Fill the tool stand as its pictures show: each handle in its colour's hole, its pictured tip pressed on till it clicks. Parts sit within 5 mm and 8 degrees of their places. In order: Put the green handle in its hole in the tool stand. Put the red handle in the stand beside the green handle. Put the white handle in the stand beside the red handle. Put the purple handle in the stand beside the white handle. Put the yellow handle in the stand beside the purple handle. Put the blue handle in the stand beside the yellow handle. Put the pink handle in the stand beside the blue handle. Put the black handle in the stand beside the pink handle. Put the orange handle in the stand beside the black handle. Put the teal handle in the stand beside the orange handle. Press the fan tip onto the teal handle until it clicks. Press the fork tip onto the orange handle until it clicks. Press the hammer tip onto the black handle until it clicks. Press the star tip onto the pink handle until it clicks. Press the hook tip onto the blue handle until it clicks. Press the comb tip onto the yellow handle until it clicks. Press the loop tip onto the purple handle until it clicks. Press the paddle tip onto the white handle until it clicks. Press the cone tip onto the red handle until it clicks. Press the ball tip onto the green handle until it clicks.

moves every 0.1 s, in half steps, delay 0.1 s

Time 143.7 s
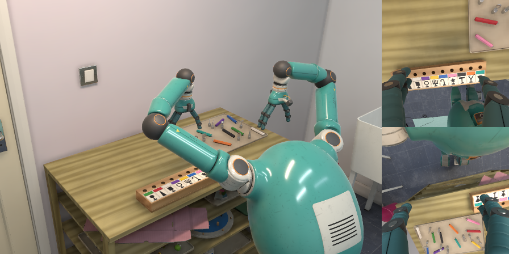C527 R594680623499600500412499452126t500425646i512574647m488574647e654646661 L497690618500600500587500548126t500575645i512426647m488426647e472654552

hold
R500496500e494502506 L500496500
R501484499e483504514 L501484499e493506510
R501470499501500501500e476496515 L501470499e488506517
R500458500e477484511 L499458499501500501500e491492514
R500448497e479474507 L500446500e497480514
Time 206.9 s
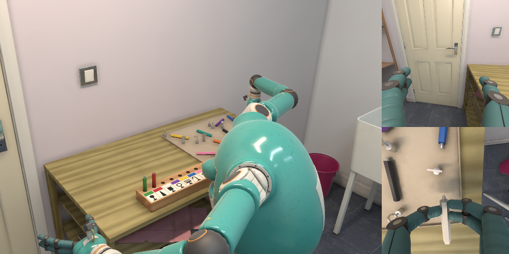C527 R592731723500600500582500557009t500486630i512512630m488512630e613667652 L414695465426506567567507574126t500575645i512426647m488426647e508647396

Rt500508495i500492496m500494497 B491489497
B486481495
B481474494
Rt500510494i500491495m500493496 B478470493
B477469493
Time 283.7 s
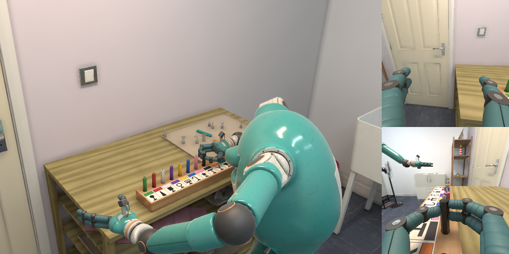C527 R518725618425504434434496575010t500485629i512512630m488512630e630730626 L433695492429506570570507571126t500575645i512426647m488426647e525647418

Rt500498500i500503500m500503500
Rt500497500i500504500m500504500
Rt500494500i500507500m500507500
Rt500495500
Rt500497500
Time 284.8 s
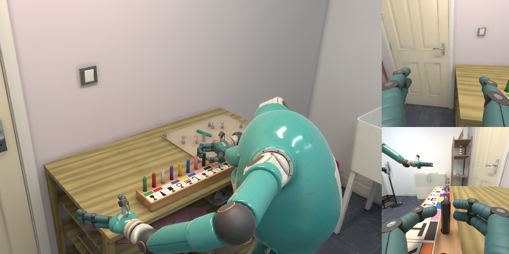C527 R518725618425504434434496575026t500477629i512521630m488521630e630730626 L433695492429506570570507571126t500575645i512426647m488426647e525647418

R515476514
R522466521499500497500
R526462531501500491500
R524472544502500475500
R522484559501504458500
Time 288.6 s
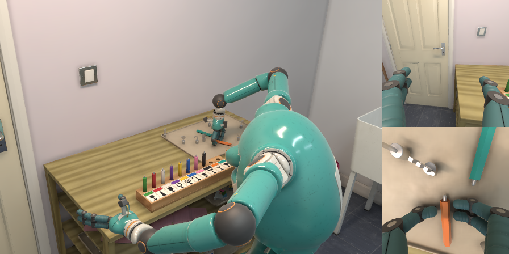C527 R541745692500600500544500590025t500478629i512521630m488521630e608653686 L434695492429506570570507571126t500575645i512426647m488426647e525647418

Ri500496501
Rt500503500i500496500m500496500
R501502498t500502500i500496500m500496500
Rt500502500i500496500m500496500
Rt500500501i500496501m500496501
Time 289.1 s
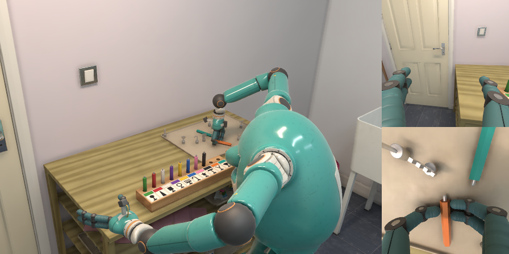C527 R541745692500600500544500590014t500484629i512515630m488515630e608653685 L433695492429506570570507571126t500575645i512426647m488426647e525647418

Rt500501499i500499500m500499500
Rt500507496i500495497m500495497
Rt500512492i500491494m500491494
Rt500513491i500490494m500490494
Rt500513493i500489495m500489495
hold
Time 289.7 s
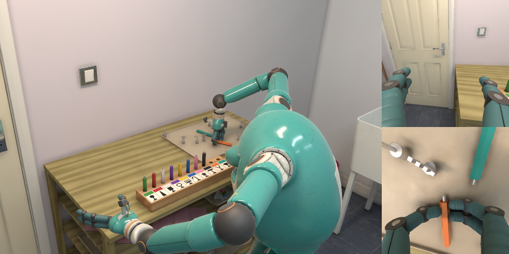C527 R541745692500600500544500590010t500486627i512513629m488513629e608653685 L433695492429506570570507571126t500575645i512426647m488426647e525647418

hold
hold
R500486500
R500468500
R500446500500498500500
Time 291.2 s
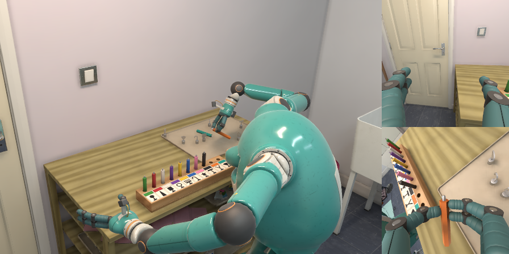C527 R534715659448573455476537589010t500486629i512512629m488512629e637685669 L434695492429506570570507571126t500575645i512426647m488426647e525647418

R482496403485468576500
R482502403488472578500
R482504405490478579500
R483504418494486569500
R485504434497492557500
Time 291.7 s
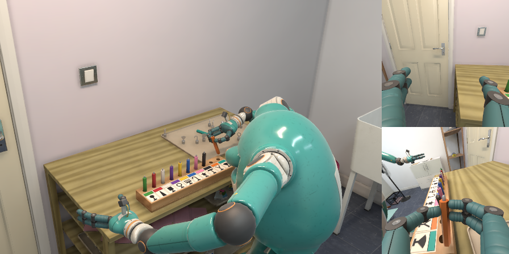C527 R529714632426521436437513576010t500486629i512512629m488512629e638719640 L434695492429506570570507571126t500575645i512426647m488426647e525647418

R490502456499496539500
R494502472499498523500
R499502487500500512500
hold
hold
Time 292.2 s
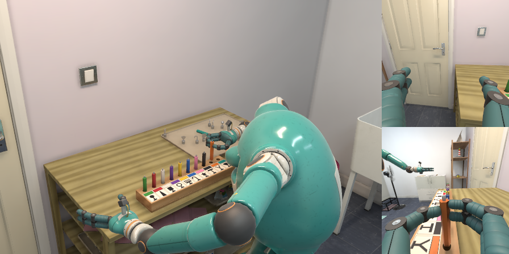C527 R527714625425504434434499575010t500486629i512512629m488512629e635726628 L433695492429506570570507571126t500575645i512426647m488426647e525647418

hold
R500504500501498498500
R499506497503498499500
R499508494503500502500
R500512496
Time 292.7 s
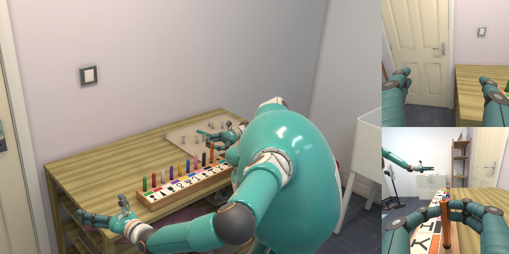C527 R527715624425505434434498575010t500486629i512512629m488512629e635726628 L433695492429506570570507571126t500575645i512426647m488426647e525647418

R501514498
R500516500
R499522502
R500526504
R500526504
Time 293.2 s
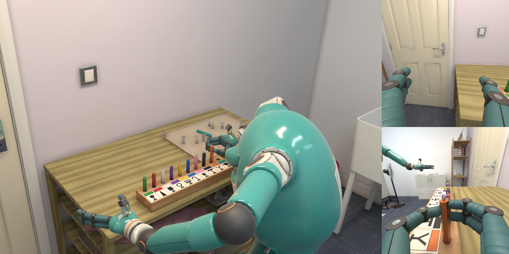C527 R527720624425504434434498575010t500486629i512512629m488512629e635727625 L433695492429506570570507571126t500575645i512426647m488426647e525647418

R501524503
R499518502
R499512502
hold
hold
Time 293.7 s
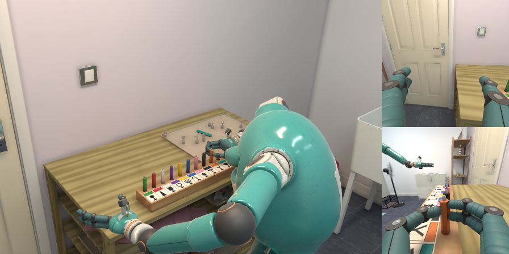C527 R527724625425504434434498575010t500485629i512512629m488512629e634728624 L433695492429506570570507571126t500575645i512426647m488426647e525647418

hold
Rt500507496i500495498m500495498
Rt500500499i500499500m500499500
Rt500499500i500501500m500501500
Rt500498500i500503500m500503500
Rt500497500i500504500m500504500
Rt500494500i500507500m500507500
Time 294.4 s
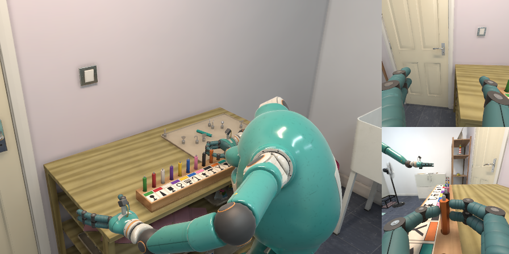C527 R527724625425505434434498575015t500482629i512515630m488515630e634728624 L433695492429506570570507571126t500575645i512426647m488426647e525647418

hold
Rt500497500
hold
hold
hold
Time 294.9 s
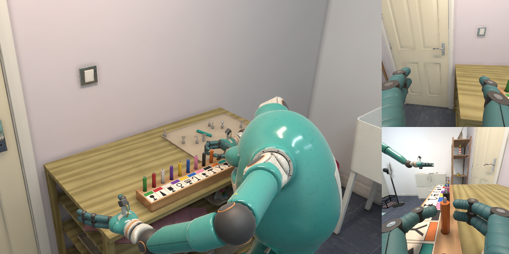C527 R527724625425505434434498575026t500478629i512521630m488521630e634728624 L433695492429506570570507571126t500575645i512426647m488426647e525647418

hold
hold
hold
R508490505t500499500i500501500m500501500
R516476512502500501500
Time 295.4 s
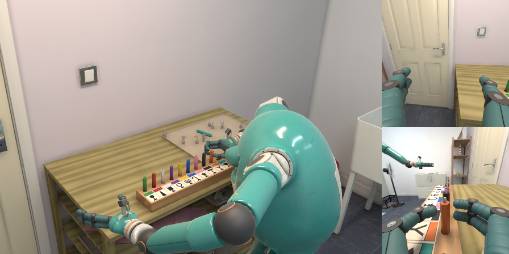C527 R528723625425505434434498575026t500478629i512521630m488521630e635727625 L433695492429506570570507571126t500575645i512426647m488426647e525647418

R520466520504500500500
R522462528507500500500
R516470541522498500500
R508482558539496499500
R500492578556490498500
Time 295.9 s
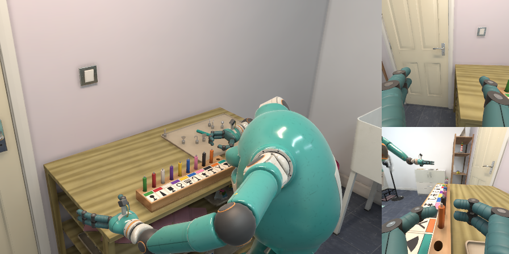C527 R532716634426513434433488573028t500477629i512522630m488521630e638723631 L434695492429506570570507571126t500575645i512426647m488426647e525647418

R496496595571484496500
R494496610583476496500
R494498617587470494500
R493502619585462490500
R493510619581456485500
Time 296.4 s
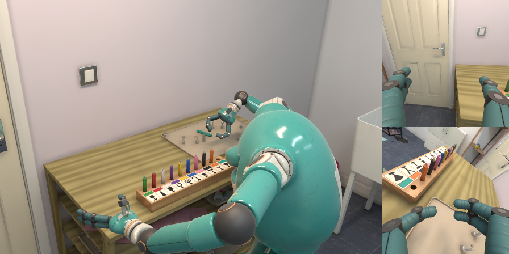C527 R532716666444565449418450526028t500477629i512522630m488521630e628704666 L434695492429506570570507571126t500575645i512426647m488426647e525647418

R491522618577448483500
R491532618573444478500
R491538618567440474500
R493538612559440471500
R493538596547446471500
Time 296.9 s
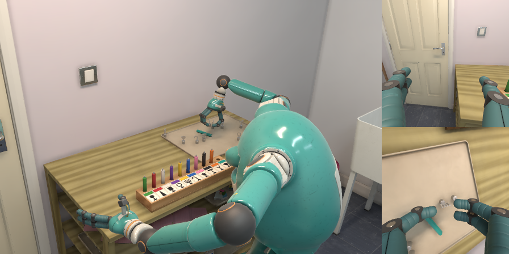C527 R531724698481597482416475452028t500477629i512522630m488522630e610682683 L433695492429506570570507571126t500575645i512426647m488426647e525647418

R495538578536456473500
R497530553525470480500
R498518532515482488500
R499508513506490494500
hold
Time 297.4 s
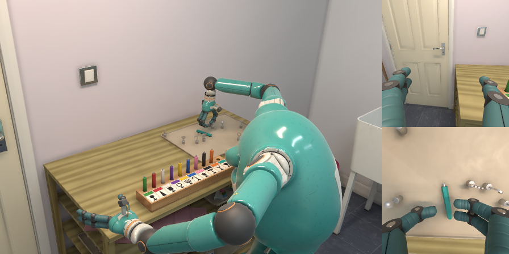C527 R530731712500600500430500428028t500477629i512522630m488522630e601674687 L433695492429506570570507571126t500575645i512426647m488426647e525647418

R500502500
hold
R501504498
R500516496
R500530496
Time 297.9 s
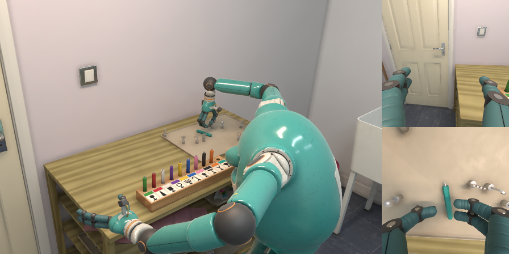C527 R530732712500600500430500428028t500477629i512522630m488522630e601674687 L433695492429506570570507571126t500575645i512426647m488426647e525647418

R499540497
R499544497
R499540497
R500532500
R500524500
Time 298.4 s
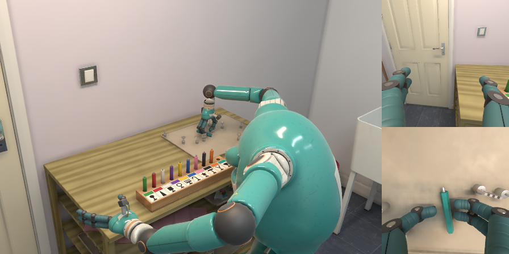C527 R530743711500600500430500428028t500477629i512522630m488522630e601679686 L433695492429506570570507571126t500575645i512426647m488426647e525647418

R500518500
R500514500
R500510500
hold
Rt500500501i500500501
Rm500501501
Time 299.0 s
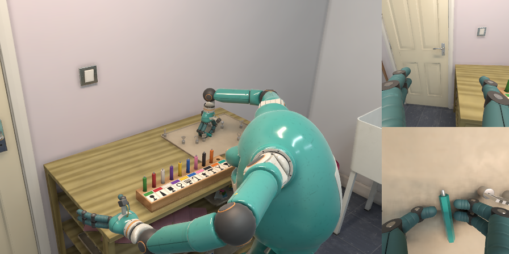C527 R530746711500600500430500428028t500477629i512521630m488522630e600681686 L434695492429506570570507571126t500575645i512426647m488426647e525647418

hold
Rt500504501i500497501m500496501
Rt500505500i500495500
Rm500495500
Rt500503500i500495500m500495500
R502502501t500502500i500495500m500495500
Rt500502500m500495500
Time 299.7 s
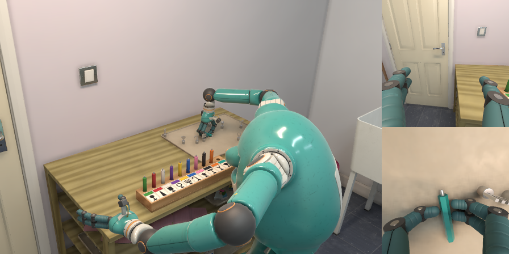C527 R530746711500600500430500428017t500482629i512516630m488516630e601681686 L434695492429506570570507571126t500575645i512426647m488426647e525647418

Rt500503500i500496500m500495500
R500504500t500498500i500496500m500501500
Rt500499500i500500501m500499500
Rt500505497i500497498m500496498
R502502501t500512494i500493496m500491496
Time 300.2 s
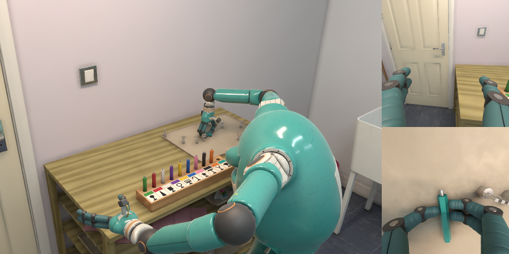C527 R530746711500600500430500428013t500482629i512512630m488513630e600681686 L434695492429506570570507571126t500575645i512426647m488426647e525647418

Rt500515492i500490494m500488494
R502502501
Rt500513493i500489494m500488494
hold
hold
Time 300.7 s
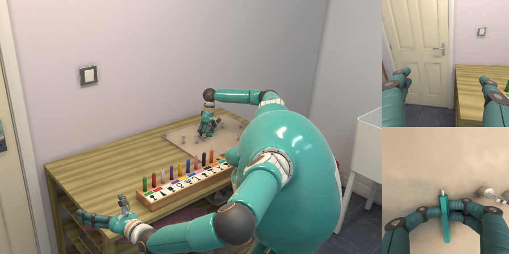C527 R530746711500600500430500428010t500485628i512511629m488512630e600681686 L433695492429506570570507571126t500575645i512426647m488426647e525647418

R500486500t500513493
R500468500
R499446497
R502432494497502501500
R503428481491510506500
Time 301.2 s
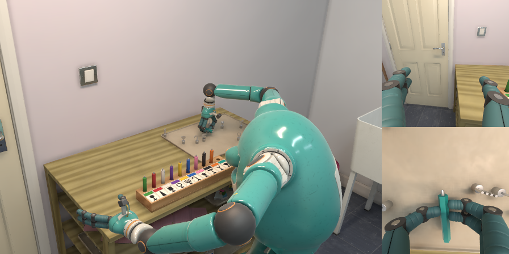C527 R530735711499600499430499429010t500485629i512511629m488511630e601676687 L433695492429506570570507571126t500575645i512426647m488426647e525647418

R505432463482522510500
R508448436469534516500
R509460416455544521500
R513468399442552520500
R513470390433556519500
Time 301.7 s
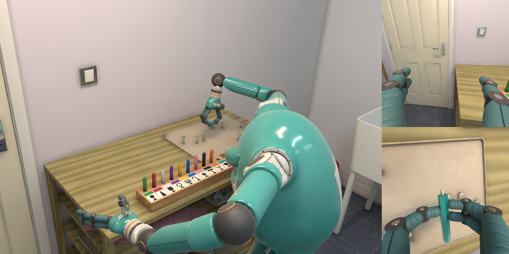C527 R532721691478593470413468463009t500485629i512511629m488511630e612684682 L434695492429506570570507571126t500575645i512426647m488426647e525647418

R514474385428554513500
R513480383421550509500
R512488382417544504500
R513498380415538500500
R510502381412532496500
